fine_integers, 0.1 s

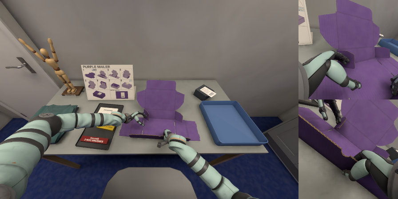R 356 -98 14, -3 17 -98, 100 -9 -5, 0, tips 12 32 103, 17 42 104, 3 43 103. L 464 36 64, -23 -79 -57, -97 16 17, 65, tips 13 0 104, 18 -78 105, 3 -79 105. Base. Head 0 45. Camera 98 1 685, 67 0 -74, 0 -100 0
35623,-9769,1427,-22065,-20143,-1435,0,1246,3201,10265,1673,4171,10375,312,4282,10311,46429,3585,6391,15327,-16474,6037,6548,1280,-10,10423,1775,-7762,10526,343,-7875,10523,0,0,0,8,7850

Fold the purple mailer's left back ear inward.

35495,-9880,813,-22078,-20095,-1367,0,1598,5287,9274,1586,2706,9517,357,3747,10170,45151,4705,6327,15485,-16345,6121,7924,1280,840,10373,1826,-8760,10426,343,-8725,10523,0,2,0,-6,7871
